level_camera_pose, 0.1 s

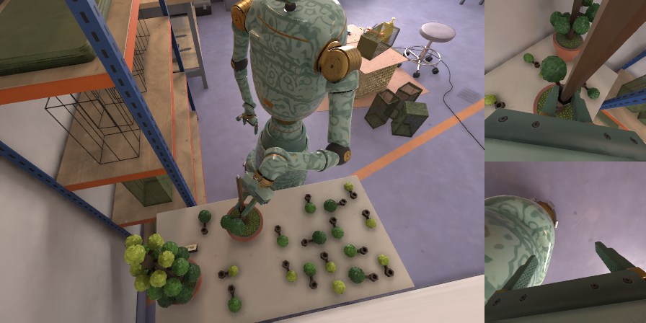R -8 1293 1145, 1 100 -1, -64 1 77, 110. L -41 793 331, -55 69 -48, -65 0 76, 24. Base. Camera 1715, -4 83 55, 100 5 0
R498823536501600499436501577110 L490698333445569452435500576024 B500500500

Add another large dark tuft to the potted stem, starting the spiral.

L490710333445569453435500576016
